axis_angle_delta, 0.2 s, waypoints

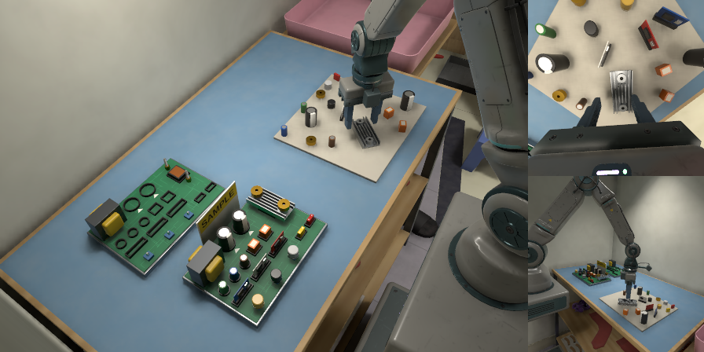R 424 -252 58, 0 0 -100, -70 -72 0, 55. Base. Camera 164 503 774, 39 -52 -76, -84 -54 -6

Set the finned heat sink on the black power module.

position: -0.8 -1.0 -1.4; rotation: 0.00 0.00 -1.00 1.0
base: 0.0 0.0 0.0
